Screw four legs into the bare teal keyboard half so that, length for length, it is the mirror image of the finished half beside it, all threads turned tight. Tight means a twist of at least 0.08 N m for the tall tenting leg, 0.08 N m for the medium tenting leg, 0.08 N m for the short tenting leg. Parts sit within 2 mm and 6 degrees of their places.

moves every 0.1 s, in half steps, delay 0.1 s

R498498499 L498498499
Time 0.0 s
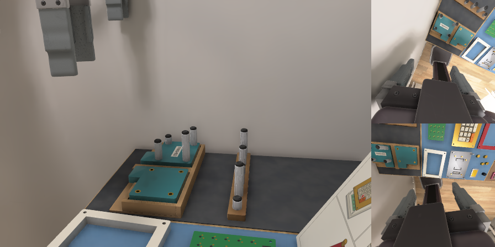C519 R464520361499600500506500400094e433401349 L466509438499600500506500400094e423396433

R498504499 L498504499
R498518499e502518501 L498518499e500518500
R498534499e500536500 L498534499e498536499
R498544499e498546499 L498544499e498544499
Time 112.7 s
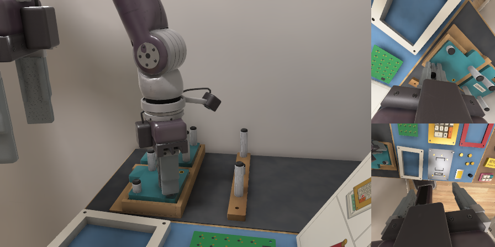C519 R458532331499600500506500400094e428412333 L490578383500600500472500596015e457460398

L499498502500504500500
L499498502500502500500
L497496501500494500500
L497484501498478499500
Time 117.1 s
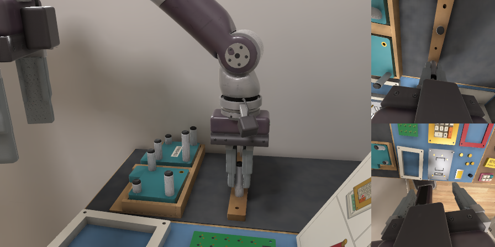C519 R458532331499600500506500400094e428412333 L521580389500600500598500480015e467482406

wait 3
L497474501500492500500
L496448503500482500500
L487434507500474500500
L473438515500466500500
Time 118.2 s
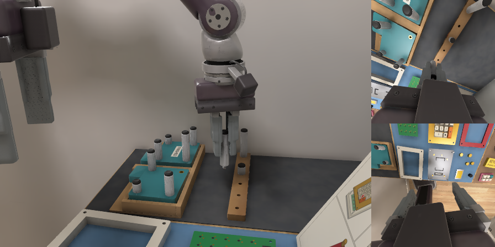C519 R458532331499600500506500400094e428412333 L514566393501600500599499512015e464461408

L435500537500462500500
L436500535500464500500
L447506530501474503500
L460512521501486503500
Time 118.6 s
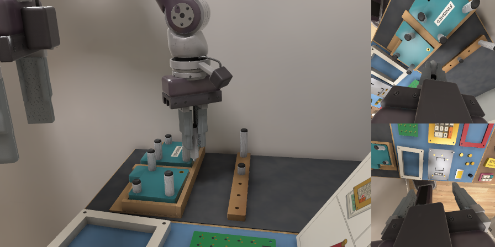C519 R458532331499600500506500400094e428412333 L500566401501600500592499539015e459451411

L480508512500494500500
hold
hold
hold
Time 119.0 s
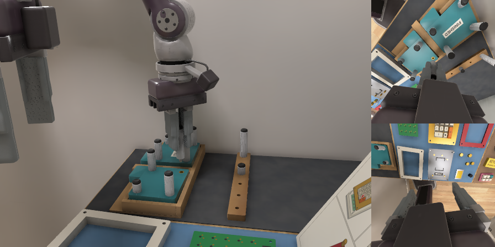C519 R458532331499600500506500400094e428412333 L495567404500600500589500545015e458450413

L497498501
L497500501
L497512501
L500522500
L500522500
L500518500
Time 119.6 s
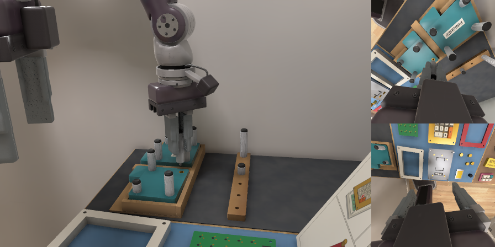C519 R458532331499600500506500400094e428412333 L495570404500600500589500545015e459453412

L497514501
L497508501
L497506501
L497506501500508500500
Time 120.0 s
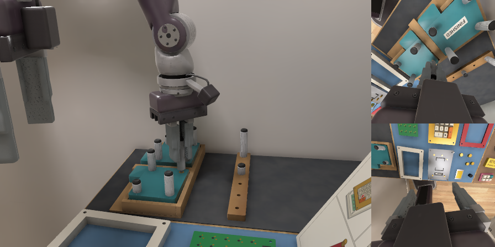C519 R458532331499600500506500400094e428412333 L495573403500600500589500545015e460455412

L497504501500546500500
L497502501501588498500
L497502501501608498500
L497502501501612498500
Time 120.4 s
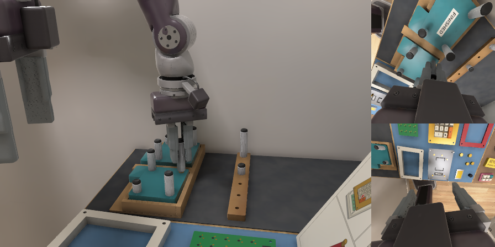C519 R458532331499600500506500400094e428412333 L495574403500600500599500514015e460456412

L497502501501614498500
L497502501501614498500
L497502501501614498500
L497502501501614498500
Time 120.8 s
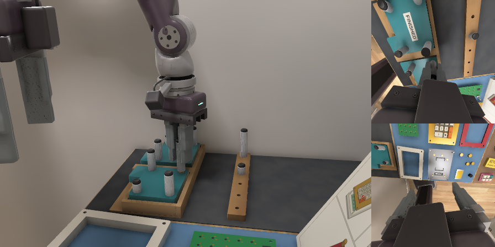C519 R458532331499600500506500400094e428412333 L495574403500600500577500436015e460456412

L499502502501614498500
L499502502501612498500
L497502501501612498500
L497502501501614498500
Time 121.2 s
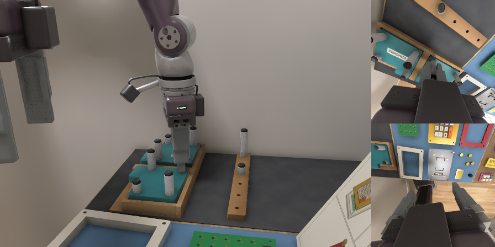C519 R458532331499600500506500400094e428412333 L495574403500600500505500400015e460456412

L497502501503614499500
L497502501503614499500
L497502501501614498500
L497502501501614498500
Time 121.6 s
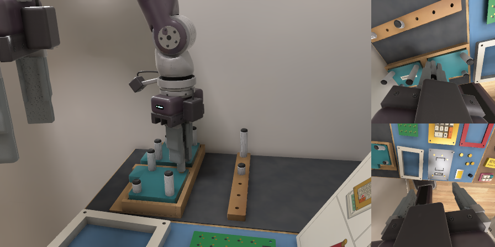C519 R458532331499600500506500400094e428412333 L495574404500600500429500429015e460456412

L497502501503612499500
L497502501503612499500
L497502501501614498500
L497502501501614498500
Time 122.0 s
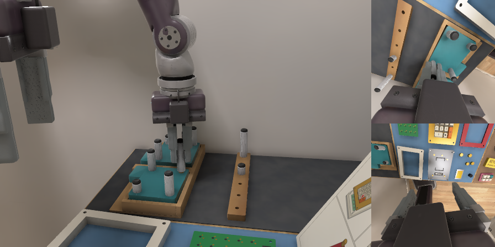C519 R458532331499600500506500400094e428412333 L495574404500600500400500504015e460456412

L497502501501614498500
L497502501501614498500
L497502501501614498500
L497502501501606498500
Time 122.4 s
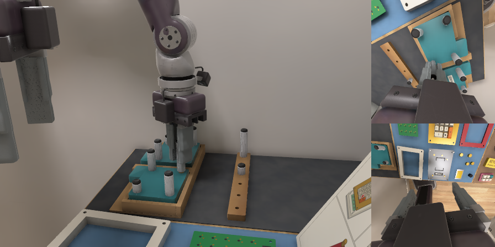C519 R458532331499600500506500400094e428412333 L495574403499600500436500577015e460456412

L497502501501566498500
L497502501501526498500
hold
hold
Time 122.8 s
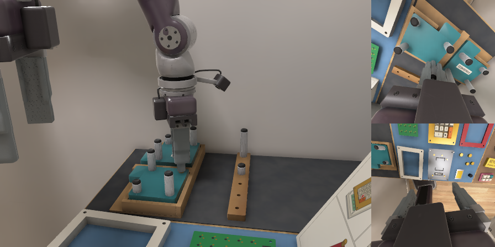C519 R458532331499600500506500400094e428412333 L496574403500600500482500598015e460456412

L497498501500500500500
hold
hold
hold
L497500501500498500510
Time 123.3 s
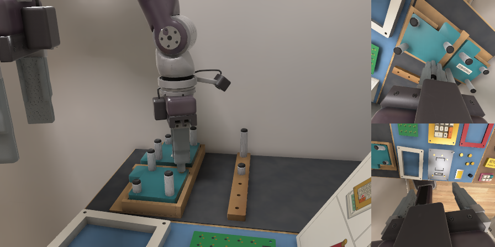C519 R458532331499600500506500400094e428412333 L496574403499600500482500598015e460456412

L497500501501488498509
L497502501501450498500
L500500500498412499500
L500498500498392499500
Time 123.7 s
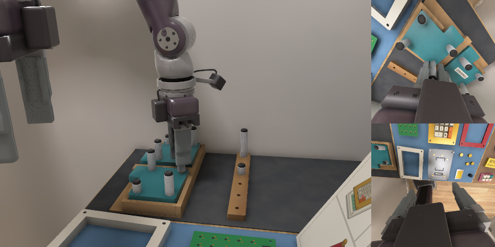C519 R458532331499600500506500400094e428412333 L495575403500600500458500591024e460456412

L497498501498388499500
L497498501500388500500
L497498501500390500500
L499498502498388499500
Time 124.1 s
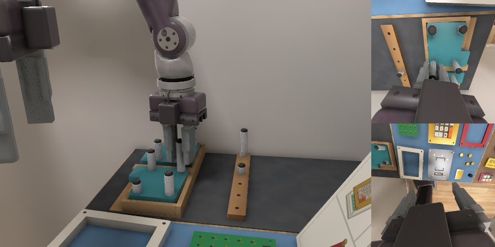C519 R458532331499600500506500400094e428412333 L495575403500600500405500531024e460456412

L497498501498388499500
L497498501497388501500
L497498501497388501500
L499498502500388500500
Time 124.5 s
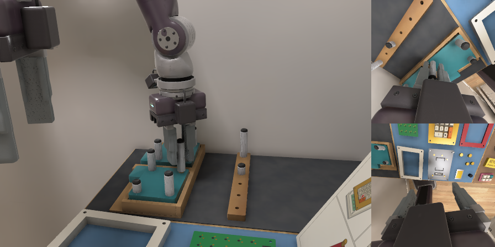C519 R458532331499600500506500400094e428412333 L495574403500600500413500451024e460456412

L499498502500388500500
L498500499498388499500
L498500499498388499500
L497498501500388500500
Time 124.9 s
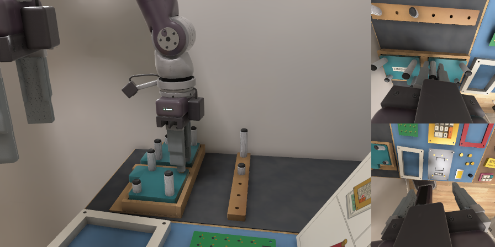C519 R458532331499600500506500400094e428412333 L495575403500600500478500403024e460456412

L497498501497388501500
L499498502498390499500
L499498502498390499500
L497498501498388499500
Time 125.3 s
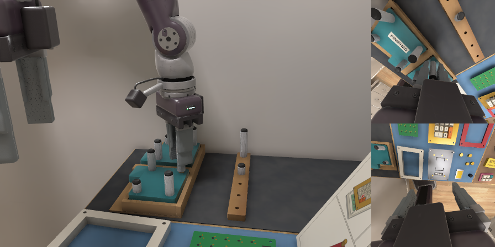C519 R458532331499600500506500400094e428412333 L496575404500600500557500417024e460456412

L497498501500388500500
L497498501500388500500
L498498499498388499500
L500498500498388499500
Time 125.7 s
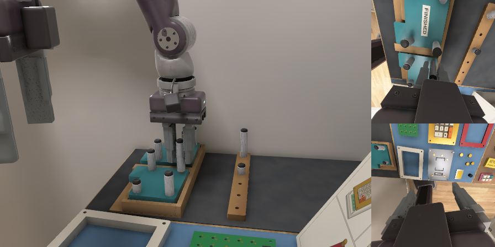C519 R458532331499600500506500400094e428412333 L495574403500600501599500486024e460456412

L499498502498388499500
L497500501498390499500
L497500501498396499476
L497498501500432500500
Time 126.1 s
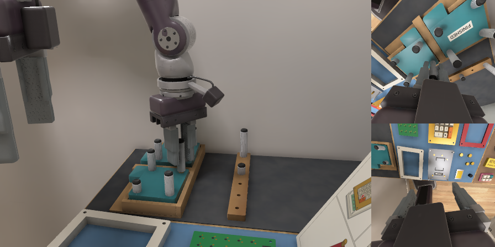C519 R458532331499600500506500400094e428412333 L495575403500600500578500563020e460456412

L497498501500480500500
L497498501500540500500
L497498501502586501500
L497498501503608499500
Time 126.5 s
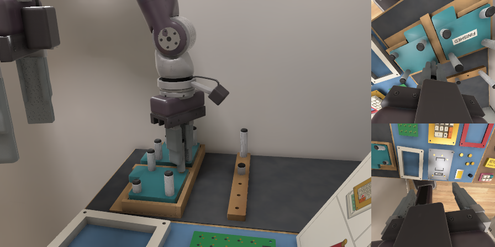C519 R458532331499600500506500400094e428412333 L495575403500600500578500562015e460456412

L497498501501614498500
L499498502502614501500
L499498502503612499500
L499498502501612498500
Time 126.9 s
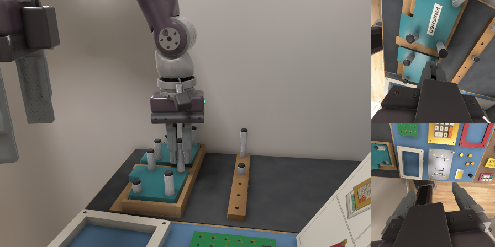C519 R458532331499600500506500400094e428412333 L495575403499600500599501484015e460457412

L499498502501614498500
L499498502501612498500
L500498500501612498500
L500498500501612498500
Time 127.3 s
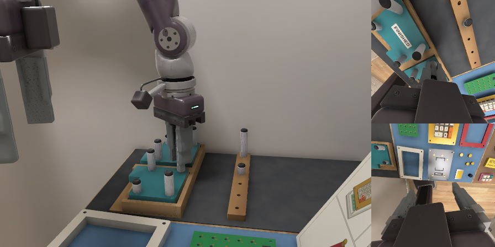C519 R458532331499600500506500400094e428412333 L495575403500600500554500416015e460456412

L499498502501612498500
L499498502501612498500
L497498501501614498500
L498498499501614498500
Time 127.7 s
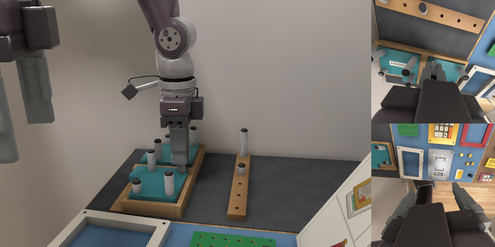C519 R458532331499600500506500400094e428412333 L495575404499600500474500403015e460457412

L498498499501612498500
L497498501501612498500
L497498501501612498500
L497498501501612498500
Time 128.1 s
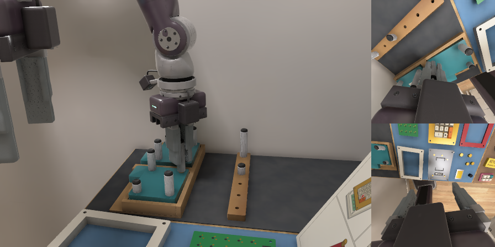C519 R458532331499600500506500400094e428412333 L495575404500600500411500454015e460456412

L497498501500612500500
L497498501500612500500
L498498499501612498500
L498498499501614498500
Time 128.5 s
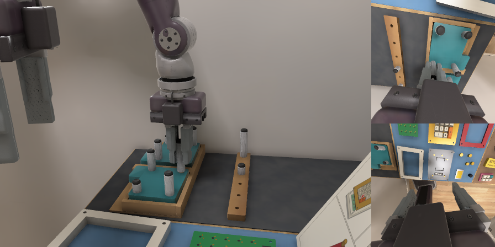C519 R458532331499600500506500400094e428412333 L495575404499600500406500535015e460457412

L498498499501614498500
L499498502501612498500
L499498502501604498500
L498498499501566498500
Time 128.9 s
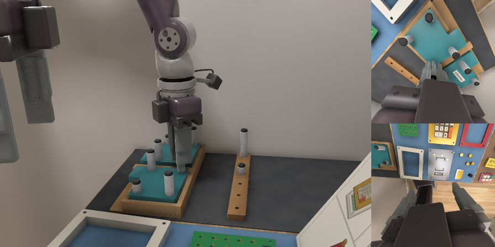C519 R458532331499600500506500400094e428412333 L495575404500600500463500593015e460457412

hold
L497498501500504500500
hold
hold
L498498499501498498510
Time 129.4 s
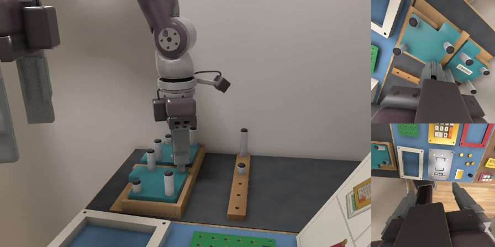C519 R458532331499600500506500400094e428412333 L495575404499600500482500598015e460457412

L498498499501488498509
L499498502498450499500
L499498502498412499500
L499498502500392500500
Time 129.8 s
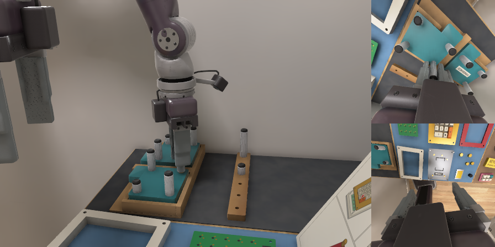C519 R458532331499600500506500400094e428412333 L495575403500600500467500594024e460456412

L497498501500388500500
L497498501498388499500
L497498501498388499500
L499498502500388500500
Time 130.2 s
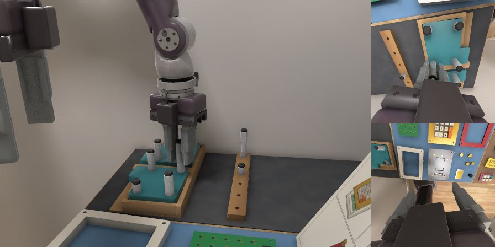C519 R458532331499600500506500400094e428412333 L495575403500600500409500541024e460456412

L499500502499388502500
L498500499498390499500
L497498501498390499500
L497498501498388499500
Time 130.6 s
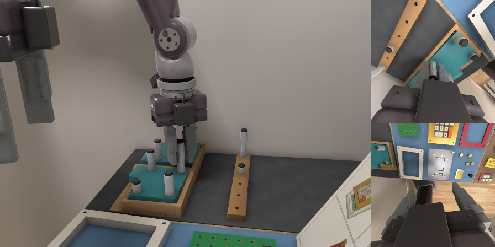C519 R458532331499600500506500400094e428412333 L496575403500600500408500460024e460457412

L497498501500388500500
L497498501499388502500
L499498502497388501500
L499498502498388499500
